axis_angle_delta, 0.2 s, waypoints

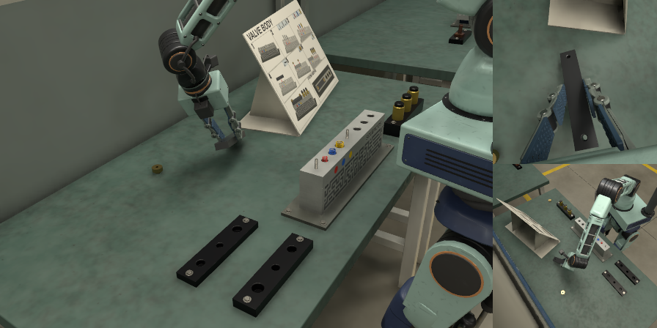R 540 172 909, 13 -49 -86, -74 -62 25, 31. Base. Camera -246 796 1410, 65 -56 -51, -67 -74 -5

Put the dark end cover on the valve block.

position: -2.8 -0.7 1.6; rotation: 0.31 0.54 0.79 20.4; gripper: 2.1
base: 0.0 0.0 0.0
